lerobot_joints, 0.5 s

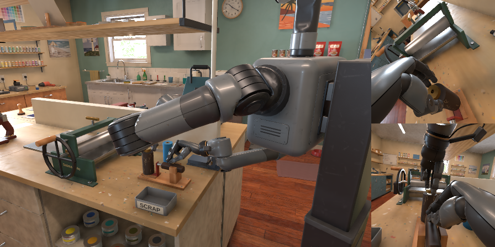R joints 10 17 -64 99 -54 -37 109, 458 155 103, 39 63 -68, 86 1 50, 0, tips 16 41 124, 24 50 125, 6 51 125, -13 41 62. L joints 43 59 -60 119 29 -90 98, 561 195 140, -1 0 -100, -86 -52 0, 40, tips 16 -19 123, 26 -75 124, 6 -75 125, -13 -40 66. Torso joints 752. Base. Camera -234 692 529, 71 -64 -29, -67 -74 -1
{"right_j1.pos": 10.4, "right_j2.pos": 17.5, "right_j3.pos": -64.4, "right_j4.pos": 99.2, "right_j5.pos": -53.5, "right_j6.pos": -37.0, "right_j7.pos": 109.0, "right_grip.pos": 0, "right_thumb_x.pos": 16.0, "right_thumb_y.pos": 41.1, "right_thumb_z.pos": 123.5, "right_index_x.pos": 23.8, "right_index_y.pos": 50.4, "right_index_z.pos": 124.9, "right_middle_x.pos": 5.6, "right_middle_y.pos": 51.1, "right_middle_z.pos": 124.8, "right_ring_x.pos": -13.3, "right_ring_y.pos": 41.4, "right_ring_z.pos": 62.1, "left_j1.pos": 43.0, "left_j2.pos": 58.9, "left_j3.pos": -60.4, "left_j4.pos": 118.9, "left_j5.pos": 28.9, "left_j6.pos": -90.1, "left_j7.pos": 97.7, "left_grip.pos": 41, "left_thumb_x.pos": 16.4, "left_thumb_y.pos": -18.7, "left_thumb_z.pos": 123.3, "left_index_x.pos": 26.1, "left_index_y.pos": -74.8, "left_index_z.pos": 124.4, "left_middle_x.pos": 5.6, "left_middle_y.pos": -75.2, "left_middle_z.pos": 124.6, "left_ring_x.pos": -13.1, "left_ring_y.pos": -40.3, "left_ring_z.pos": 65.7, "t1.pos": 752.1, "forward.pos": 0.0, "left.pos": 0.0, "turn_left.pos": 0.0}

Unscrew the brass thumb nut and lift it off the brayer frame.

{"right_j1.pos": 10.5, "right_j2.pos": 17.2, "right_j3.pos": -64.4, "right_j4.pos": 97.9, "right_j5.pos": -53.0, "right_j6.pos": -36.8, "right_j7.pos": 109.2, "right_grip.pos": 0, "right_thumb_x.pos": 17.9, "right_thumb_y.pos": 46.8, "right_thumb_z.pos": 121.9, "right_index_x.pos": 23.8, "right_index_y.pos": 45.6, "right_index_z.pos": 123.7, "right_middle_x.pos": 5.6, "right_middle_y.pos": 46.1, "right_middle_z.pos": 123.3, "right_ring_x.pos": -13.3, "right_ring_y.pos": 41.3, "right_ring_z.pos": 62.2, "left_j1.pos": 46.3, "left_j2.pos": 77.1, "left_j3.pos": -64.2, "left_j4.pos": 119.8, "left_j5.pos": 55.0, "left_j6.pos": -43.1, "left_j7.pos": 36.1, "left_grip.pos": 41, "left_thumb_x.pos": 16.5, "left_thumb_y.pos": -18.6, "left_thumb_z.pos": 123.3, "left_index_x.pos": 26.2, "left_index_y.pos": -74.6, "left_index_z.pos": 124.4, "left_middle_x.pos": 5.6, "left_middle_y.pos": -75.2, "left_middle_z.pos": 124.3, "left_ring_x.pos": -13.2, "left_ring_y.pos": -40.3, "left_ring_z.pos": 66.2, "t1.pos": 750.8, "forward.pos": 0.1, "left.pos": 0.0, "turn_left.pos": 0.0}
